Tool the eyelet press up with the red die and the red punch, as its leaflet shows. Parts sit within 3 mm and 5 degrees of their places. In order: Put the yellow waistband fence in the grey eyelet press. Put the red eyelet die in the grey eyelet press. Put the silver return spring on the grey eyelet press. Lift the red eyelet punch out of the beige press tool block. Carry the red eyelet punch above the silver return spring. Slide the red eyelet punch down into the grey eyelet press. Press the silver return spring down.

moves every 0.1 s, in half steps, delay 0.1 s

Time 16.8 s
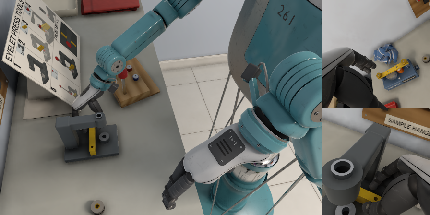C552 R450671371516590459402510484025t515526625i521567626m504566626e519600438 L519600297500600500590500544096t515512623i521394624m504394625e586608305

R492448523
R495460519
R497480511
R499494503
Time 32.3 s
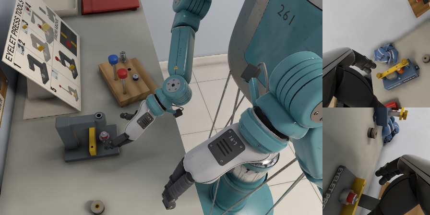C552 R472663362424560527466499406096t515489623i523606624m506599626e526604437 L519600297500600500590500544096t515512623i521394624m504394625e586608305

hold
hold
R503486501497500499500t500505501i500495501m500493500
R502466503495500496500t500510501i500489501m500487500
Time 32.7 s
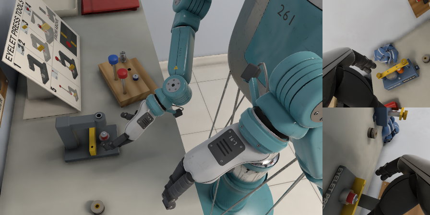C552 R472662362424560527466498406096t515489623i523604625m506604625e526603438 L519600297500600500590500544096t515512623i521394624m504394625e586608305

R502444508491502492500t500513501i500488501m500487500
R502428515487504489500t500513500i500488500m500488500
R502420531483510487500t500512500i500489500m500488500
R498422548482516485500t500512500i500489500m500488500e484466560
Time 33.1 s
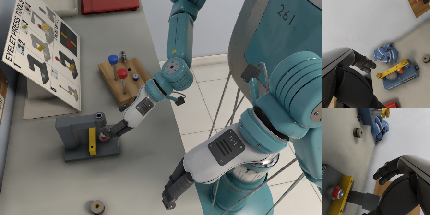C552 R472648365430568523462492408068t515505624i523588626m506588625e523599447 L519600297500600500590500544096t515512623i521394624m504394625e586608305

R493436567481524483500t500513500i501489500m500488500
R487454584479530484500t500511500i501489500m500495500
R483476602479538484500t500503500i500495500m500495500
R480492616479544484500t500502500i500496500m500497500
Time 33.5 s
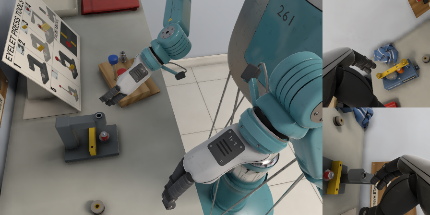C552 R471638383445579525442485420044t515517624i524576626m506577625e523591461 L519600297500600500590500544096t515512623i521394624m504394625e586608305

R476498622479546484500t500499500m500499500e512444569
R476502625479546484500t500506499i500495499m500497499e506432566
R476504625481546483500t500500499i500499500m501500500
R477506624481546483500t500506499i499497499m500497499
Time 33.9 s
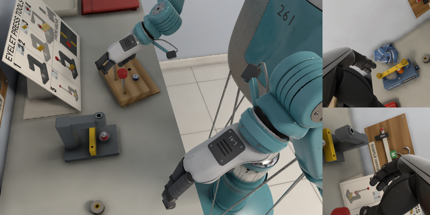C552 R467638409464589528417483447038t515520624i524572625m506574625e526577476 L519600297500600500590500544096t515512623i521394624m504394625e586608305

R484512623478546483500t500500501i500502500m500500501
R489522620476544482500t500500501i500501500
R494532617473540481500
R499540614472536479500
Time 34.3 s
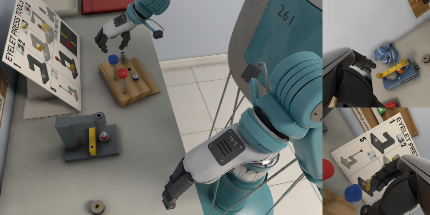C552 R465643435485597519403489478039t515520625i524574625m506574626e526559485 L519600297500600500590500544096t515512623i521394624m504394625e586608305

R505544599473532481500
R508544581475526485500
R508534558482518489500
R506524538489512493500
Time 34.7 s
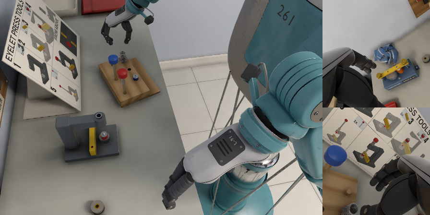C552 R467652452498600503400498498039t515520625i524574625m506574626e524549486 L519600297500600500590500544096t515512623i521394624m504394625e586608305

R504512519
hold
R501500502500500500500
hold
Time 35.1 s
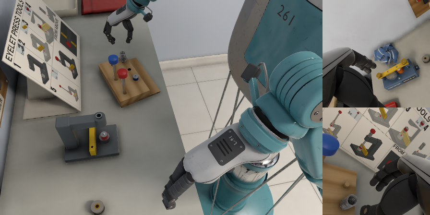C552 R467654454500600500400500501039t515520625i524574625m506574626e524549487 L519600297500600500590500544096t515512623i521394624m504394625e586608305

hold
R501512495
R501526490
R504540486
